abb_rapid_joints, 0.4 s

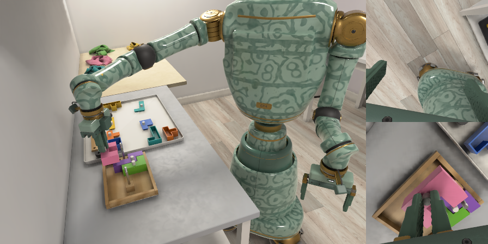R joints 82 40 -67 46 -142 109 46, 612 -428 882, -1 1 -100, -97 -23 1, 11. L joints 12 -4 5 105 48 -137 45, 401 254 709, 0 0 -100, 0 -100 0, 110. Torso joints 292. Base. Camera 1103 162 1373, -75 -42 -51, -45 89 -7
T_ROB_R: MoveAbsJ [81.7,40.1,-67.1,46.4,-141.6,108.7,45.6], vmax, fine, tool0;
T_ROB_R: g_MoveTo 11.4;
T_ROB_L: MoveAbsJ [11.5,-3.6,5.3,105.3,47.7,-136.9,45.3], vmax, fine, tool0;
T_ROB_L: g_MoveTo 110.0;
Set_torso [291.5];
Set_base [0.0,0.0,0.0];

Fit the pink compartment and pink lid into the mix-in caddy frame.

T_ROB_R: MoveAbsJ [78.9,38.6,-66.0,43.8,-140.8,104.5,46.3], vmax, fine, tool0;
T_ROB_R: g_MoveTo 0.0;
